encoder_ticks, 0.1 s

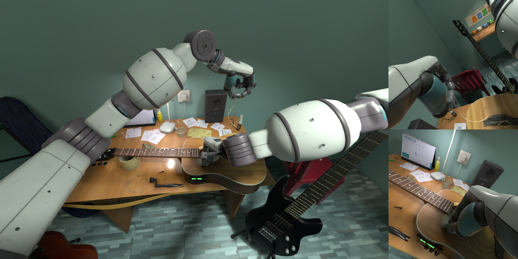R joints -50 131 54 132 29 -57 111, 617 -98 122, 6 21 -98, 100 0 6, 0, tips 21 44 154, 26 60 154, 9 55 79. L joints 101 12 -56 90 81 -67 -11, 720 -245 371, 5 -27 -96, -17 95 -27, 0, tips 24 -49 134, 28 -66 135, 9 -55 81. Torso joints 424. Base. Head -6 40. Camera 226 -9 636, 76 -8 -64, -10 -99 0
1484,3536,2657,3549,2383,1400,3312,0,21,44,154,26,60,154,9,55,79,3197,2182,1408,3074,2967,1287,1921,0,24,-49,134,28,-66,135,9,-55,81,424,0,0,2048,1983,2505

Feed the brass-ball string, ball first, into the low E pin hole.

1495,3538,2660,3554,2397,1396,3309,0,23,63,149,28,47,148,9,56,78,3197,2182,1408,3073,2966,1287,1921,0,24,-53,132,29,-62,134,9,-55,81,424,0,0,2048,1982,2505
